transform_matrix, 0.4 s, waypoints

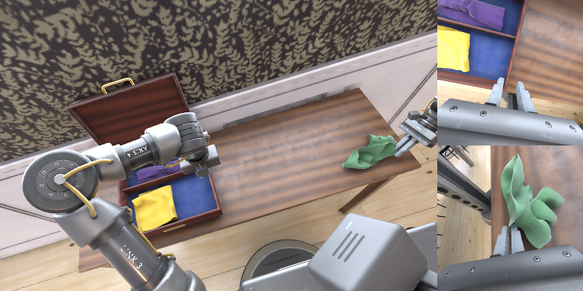R 380 -472 32, -23 64 -74, 97 8 -24, 7. L 458 206 182, -1 0 -100, 1 -100 0, 27. Base. Camera 128 145 883, 51 -1 -86, -26 -95 -15
right matrix: 0.092 0.968 -0.235 0.380 0.768 0.081 0.635 -0.472 0.634 -0.239 -0.736 0.032; gripper: 0.007
left matrix: 1.000 0.006 -0.005 0.458 0.006 -1.000 -0.001 0.206 -0.005 0.001 -1.000 0.182; gripper: 0.027
base: 0.000 0.000 0.000

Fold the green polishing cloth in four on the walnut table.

right matrix: 0.092 0.968 -0.234 0.378 0.768 0.081 0.635 -0.472 0.634 -0.238 -0.736 0.032; gripper: 0.002
left matrix: 1.000 0.006 -0.006 0.458 0.006 -1.000 -0.002 0.206 -0.006 0.001 -1.000 0.182
